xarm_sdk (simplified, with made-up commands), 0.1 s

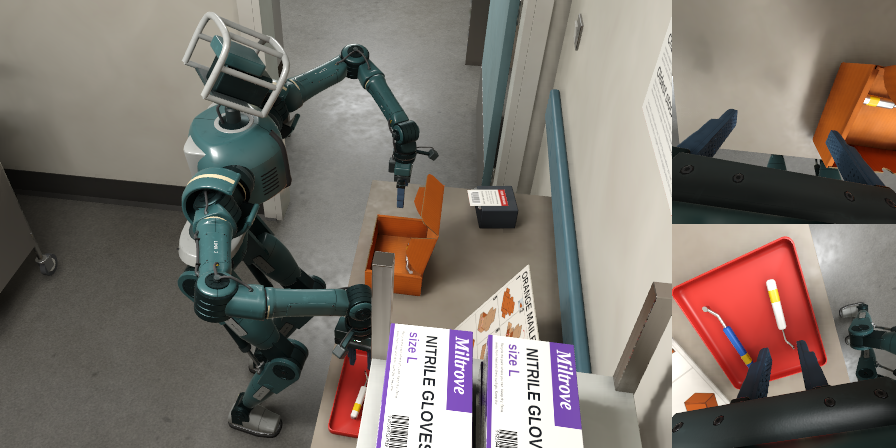R 437 -430 123, 1 0 -100, -99 13 -1, 32. L 446 226 97, 0 -10 -99, 2 -99 10, 110. Base. Camera 606 -1357 1410, -17 72 -67, 98 20 -3
right.set_servo_cartesian([437.1, -430.4, 122.5, -179.2, 0.4, -97.7])
right.set_gripper_position(249)
left.set_servo_cartesian([445.7, 226.0, 96.6, 174.2, -0.1, 0.9])
left.set_gripper_position(850)
base.move(0.0, 0.0, 0.0)

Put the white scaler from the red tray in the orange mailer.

right.set_servo_cartesian([438.4, -462.1, 121.5, -180.2, -0.2, -98.3])
left.set_servo_cartesian([445.8, 226.0, 96.6, 174.2, -0.1, 0.9])
